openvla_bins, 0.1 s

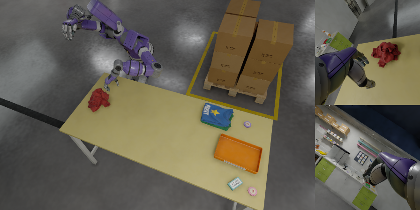R -558 -427 1301, -11 98 16, -18 14 -97, 0, tips 14 42 123, 22 49 125, 4 50 125, -12 51 122. L -354 -147 1620, 16 59 79, 95 -32 5, 60, tips 15 -9 124, 21 -84 125, 4 -84 126, -13 -85 122. Base. Camera 1432, -5 -59 -80

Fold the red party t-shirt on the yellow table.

128 128 128 128 128 128 0 128 128 128 128 128 128 128 128 128 128 128 128 129 133 125 128 117 115 159 128 128 128 128 128 128 128 128 128 128 128 128 128 128 128
